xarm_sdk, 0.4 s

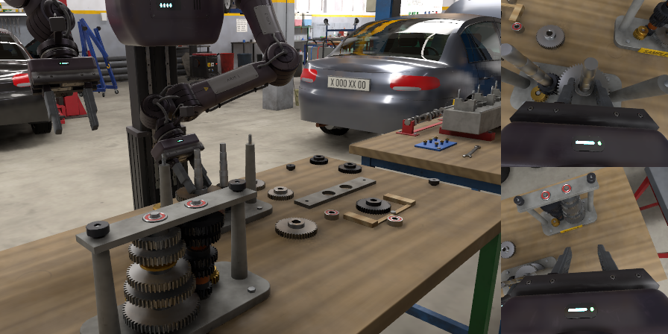R 456 -353 282, 57 0 -82, 0 -100 0, 50. L 386 -93 101, 66 19 -73, 29 -96 0, 37. Base. Camera 1292 -512 439, -82 50 -29, 53 85 -1
right.set_servo_cartesian([456.1, -353.4, 282.3, 180.0, -34.5, -0.1])
right.set_gripper_position(385)
left.set_servo_cartesian([386.0, -92.9, 100.5, 179.7, -43.2, 16.9])
left.set_gripper_position(289)
base.move(0.0, 0.0, 0.0)

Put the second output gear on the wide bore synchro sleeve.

right.set_servo_cartesian([455.7, -353.2, 282.4, 180.0, -34.5, -0.1])
left.set_servo_cartesian([385.0, -91.9, 89.8, 180.0, -43.3, 16.8])
left.set_gripper_position(211)
base.move(-0.1, 0.1, 0.0)
